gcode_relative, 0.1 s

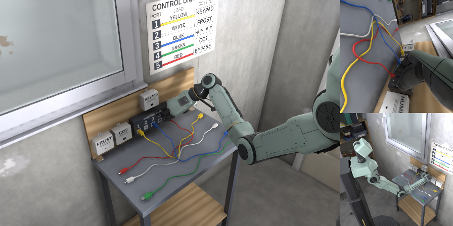R 742 188 69, 59 23 -77, -35 94 0, 0, tips 21 45 148, 22 70 151, 8 54 76, -14 52 68. Base. Camera -260 513 834, 78 -25 -58, -32 -95 -1

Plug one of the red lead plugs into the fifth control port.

G91 G1 X2.3 Y0.4 Z-1.0
